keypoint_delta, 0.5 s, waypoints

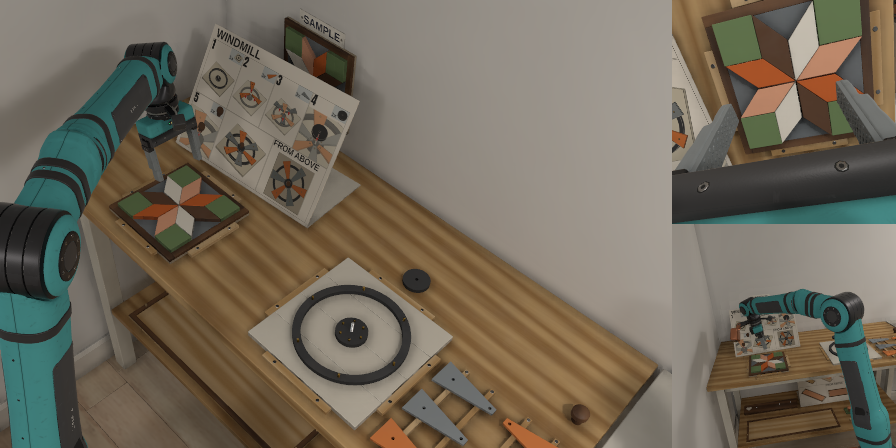R -264 1045 1180, 17 97 -17, -69 0 -73, 90. Camera 1176, 5 71 70, 100 -7 0

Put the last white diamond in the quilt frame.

R532445452501499500501499500
